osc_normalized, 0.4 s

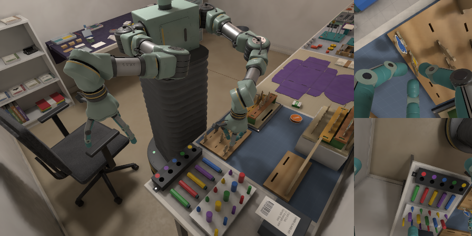R 429 -457 307, 0 0 -100, 0 100 0, 142, tips 0 -82 147, 71 41 147, -71 41 147. L 549 -24 85, -6 -1 -100, -97 -23 6, 19, tips 0 17 147, 15 -9 146, -15 -9 147. Base. Camera 947 -486 781, -65 34 -68, 53 84 -9

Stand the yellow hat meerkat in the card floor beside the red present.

[0.000, 0.000, 0.000, 0.000, 0.000, 0.000, -1.00, 0.000, 0.000, 0.000, 0.000, 0.000, 0.000, 0.000, 0.000, 0.000, -0.003, -0.001, -0.060, 0.000, 0.000, 0.000, 0.73, 0.000, 0.000, 0.000, 0.000, 0.000, 0.000, 0.000, 0.000, 0.000, 0.000, 0.000, 0.000]
